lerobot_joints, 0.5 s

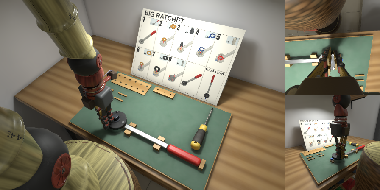R joints -19 -9 41 132 0 17 -157, 289 92 66, -1 0 -100, 7 100 0, 8. Torso joints 258. Camera 18 -244 654, 56 35 -75, 47 -88 -6
{"j1.pos": -19.3, "j2.pos": -9.3, "j3.pos": 41.1, "j4.pos": 131.6, "j5.pos": 0.4, "j6.pos": 16.9, "j7.pos": -157.3, "grip.pos": 6, "t1.pos": 258.4}

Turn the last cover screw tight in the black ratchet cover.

{"j1.pos": -20.2, "j2.pos": -8.7, "j3.pos": 41.1, "j4.pos": 131.0, "j5.pos": 0.2, "j6.pos": 16.9, "j7.pos": -92.3, "grip.pos": 0, "t1.pos": 258.4}
